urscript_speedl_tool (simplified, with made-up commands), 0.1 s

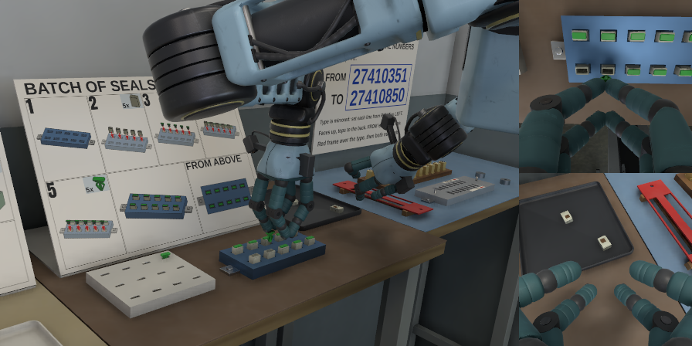R 230 306 1037, -30 64 70, 92 0 39, 37, tips 19 -26 111, 19 27 111, -19 17 131, -19 -17 131. L 57 316 821, -1 100 -1, 73 1 69, 0, tips 18 7 131, 19 -8 132, -19 -6 130, -19 6 131. Base. Camera 394, 2 27 96, 100 -8 0

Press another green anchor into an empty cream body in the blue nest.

right: speedl(in_tool([0.000, 0.000, 0.000, 0.00, 0.00, 0.00]), a=5)
right: rq_move(172)
right: set_thumb([0.000, 0.000, 0.000])
right: set_index([0.000, 0.000, 0.000])
right: set_middle([0.000, 0.000, 0.000])
right: set_ring([0.000, 0.000, 0.000])
left: speedl(in_tool([0.000, 0.000, 0.000, 0.00, 0.00, 0.00]), a=5)
left: rq_move(255)
left: set_thumb([0.000, 0.000, 0.000])
left: set_index([0.000, 0.000, 0.000])
left: set_middle([0.000, 0.000, 0.000])
left: set_ring([0.000, 0.000, 0.000])
set_base([0.000, 0.000, 0.00])
